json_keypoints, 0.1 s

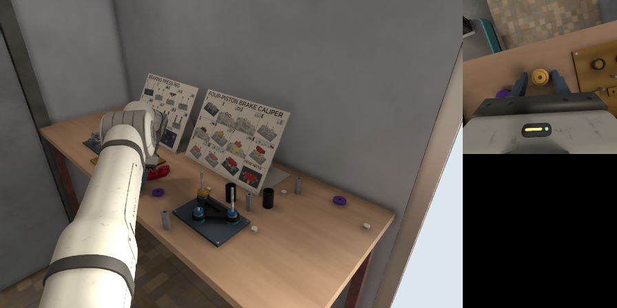R 486 563 18, -41 11 -90, 25 97 0, 50. Base. Camera 46 -217 571, 68 56 -47, 63 -78 -1
{"arm": {"points": [535.0, 549.5, 127.0, 476.6, 528.5, 18.5, 494.5, 596.5, 18.5]}, "base": [0.0, 0.0, 0.000]}

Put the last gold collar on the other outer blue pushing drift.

{"arm": {"points": [535.2, 549.9, 125.9, 477.5, 531.1, 17.3, 493.9, 594.3, 17.3]}, "base": [0.1, 0.0, 0.001]}
